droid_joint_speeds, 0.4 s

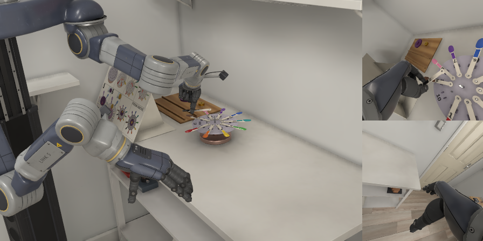R joints 2 42 -9 87 31 -92 -19, 568 -68 1009, 1 12 -99, 77 63 9, 96, tips 15 -12 123, 21 106 124, 4 106 125, -13 107 122, -28 104 102. L joints -1 76 105 99 75 50 -141, 209 546 905, -13 -9 -99, 64 -77 -1, 0, tips 15 -37 124, 16 -58 126, 6 -44 68, -10 -40 60, -20 -39 55. Torso joints 617. Base. Camera 1067 -600 1496, -57 71 -41, 80 60 -7

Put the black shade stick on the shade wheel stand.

[0.00, 0.01, 0.00, 0.00, 0.00, 0.00, 0.00, 0.00, 0.000, 0.000, 0.000, 0.000, 0.000, 0.000, 0.000, 0.000, 0.000, 0.000, 0.000, 0.000, 0.000, 0.000, 0.000, -0.38, -0.04, 0.17, 0.22, 0.15, -0.10, -0.02, 1.00, 0.000, 0.000, 0.000, 0.000, 0.000, 0.000, 0.000, 0.000, 0.000, 0.000, 0.000, 0.000, 0.000, 0.000, 0.000, -0.003, 0.000, 0.000, 0.000]
